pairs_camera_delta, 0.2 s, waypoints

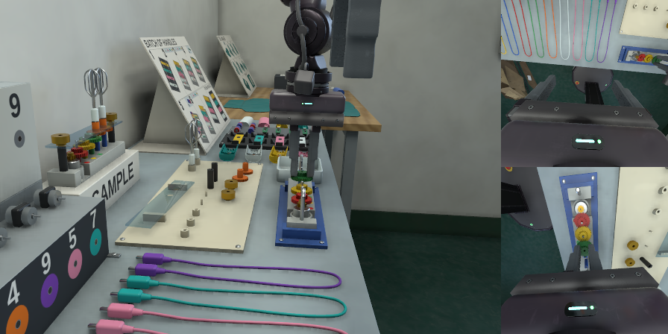R 83 2 708, -3 96 29, -99 -5 8, 15. L 84 -94 382, -2 96 29, 9 -29 95, 110. Base. Camera 1082, 2 -96 -29

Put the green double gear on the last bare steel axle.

R: position x=+0 y=+7 z=+2 rotation rx=+0.0 ry=+0.0 rz=+0.1 grip=+8 | L: position x=+0 y=+0 z=+0 | base forward=-1 left=+0 turn_left=+0.0
